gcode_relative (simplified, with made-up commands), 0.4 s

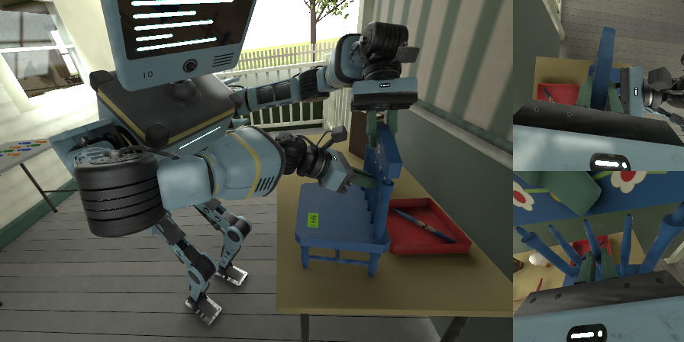R 669 50 208, 78 45 -42, 50 -86 1, 13. L 673 44 307, 20 -55 -81, -94 -35 0, 21. Base. Camera 723 -433 519, -53 68 -50, 82 55 -12

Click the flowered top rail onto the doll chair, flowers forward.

T1 G91 G1 X-0.3 Y-0.4 Z1.9 A0.2 B-0.4 C-0.1 S28.8
T2 G91 G1 X0.0 Y0.0 Z0.0 A0.0 B0.0 C0.0 S0.0
